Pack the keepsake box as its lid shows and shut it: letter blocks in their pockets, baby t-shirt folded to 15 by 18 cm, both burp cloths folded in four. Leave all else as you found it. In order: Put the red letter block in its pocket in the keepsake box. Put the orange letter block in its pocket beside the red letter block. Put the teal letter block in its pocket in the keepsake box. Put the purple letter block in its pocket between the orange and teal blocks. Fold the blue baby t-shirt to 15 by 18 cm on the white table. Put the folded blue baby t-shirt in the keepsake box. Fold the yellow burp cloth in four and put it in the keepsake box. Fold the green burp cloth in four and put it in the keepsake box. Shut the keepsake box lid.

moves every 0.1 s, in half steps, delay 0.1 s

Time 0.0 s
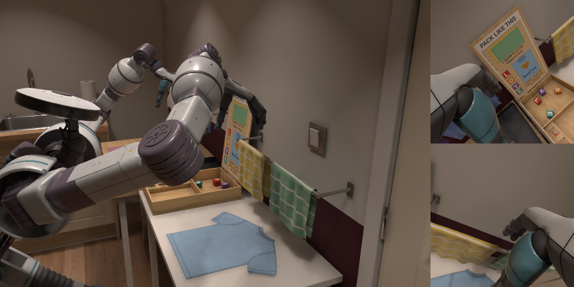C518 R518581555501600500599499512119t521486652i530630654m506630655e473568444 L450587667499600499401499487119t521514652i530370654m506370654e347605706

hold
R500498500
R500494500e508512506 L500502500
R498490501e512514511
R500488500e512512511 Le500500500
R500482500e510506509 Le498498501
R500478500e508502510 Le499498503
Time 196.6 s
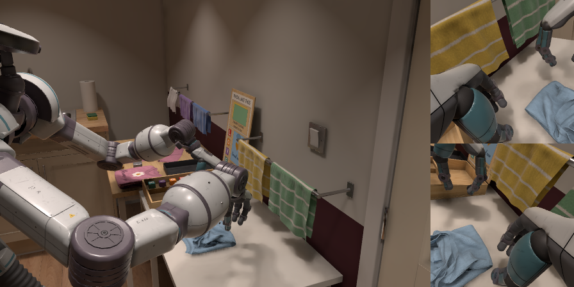C518 R512657524485598510559501581035t522530653i530586655m506586655e441604402 L492654575496598481400497505036t521470653i529414655m506414655e378642645

R509500497501530502500 L507506495500498500500
R509498497501526502500 L505502496
R506502498501518502500 L503504497
R504502499500512500500 L504504499
R502502499 L503502501
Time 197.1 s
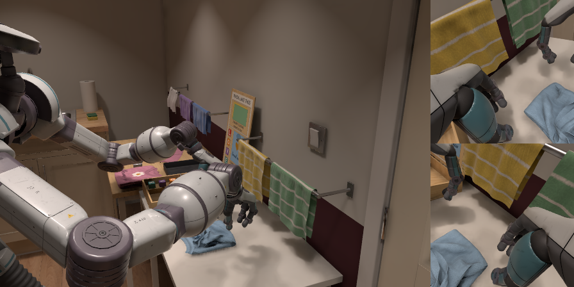C518 R514657523485598514577503563035t522530653i530586655m506586655e441604401 L493655573497598481400497504036t521470653i529414655m506414655e379643644

hold
hold
hold
R498506505t500498500i500502500m500503500 L505508490t500502500i500498500m500498500
R498512511 L510516480
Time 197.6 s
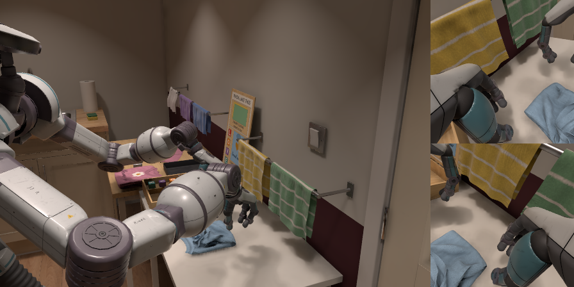C518 R515657523486598514579503561035t522530653i530586655m506586655e441604401 L494655573497598481400497504036t521470653i529414655m506414655e379643644

R496520518499498498500t500498500i500502500m500502500 L517524469499498498500t500502500
R497522522 L521528463501498497500
R497524527501498497500 L522532460501498497500
R497522527503500497500 L522532459501498496500
R495524523501500496500 L520532459
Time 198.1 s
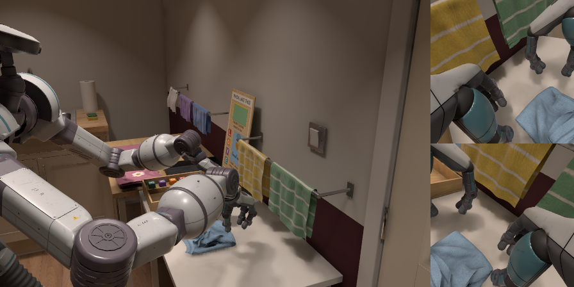C518 R514663529487598514578501562040t521528653i530588655m505588655e442607404 L499662564498598481400499502040t521472653i530412655m506412655e383647637

R495526523501498496500 L520534461501500497500
R495534523e503514514 L517538469501500497500
R494542519e500516513 L510546475
R498542511e497518510 L506546485
R498538507e494518508 L504538492
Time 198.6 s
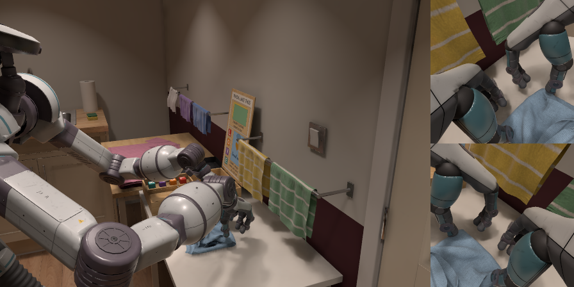C518 R513671534489598514578500563040t521528653i530588655m505588655e442611408 L503671557500598482400500502040t521472653i530412655m506412655e385652629

R499530503e495514504 L500532500
R498522501e496510501 L500522500
R499512498 L500512500
L500504500
hold
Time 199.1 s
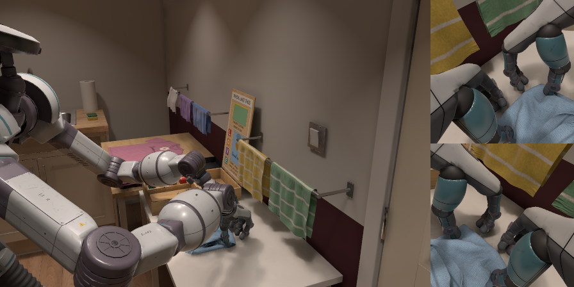C518 R512678535489598515578499563040t521528653i530588655m505588655e441615410 L503678555500598481400500502040t521472653i530412655m506412655e384654628

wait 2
R501502502
R501504502 L500502500
R500506500 L500504500t500501500
R500506500 L500506500
L501506497
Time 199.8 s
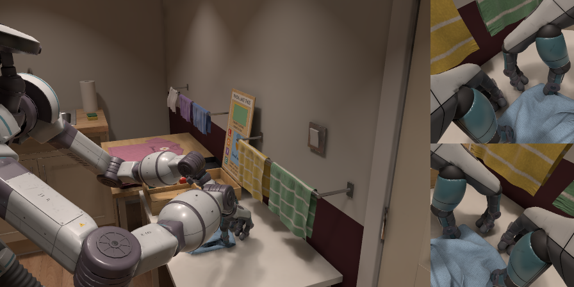C518 R512678535489598515578499563040t521528653i530588655m505588655e441615410 L503679556500598481400501502040t521472653i530412655m506412655e383654628

L501508497
R500504500 L500506500t500501501
R500506500
hold
L500506500
hold
R501506502 Lt500502500
L502506499
